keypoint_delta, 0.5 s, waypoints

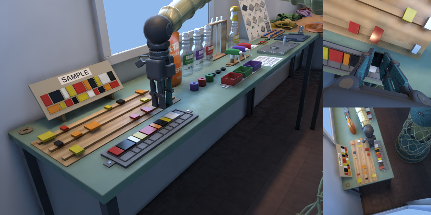R -22 358 814, -1 100 0, 62 1 78, 25. Camera 414, -3 43 90, 100 7 0

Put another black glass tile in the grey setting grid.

R549514496504500504499499496
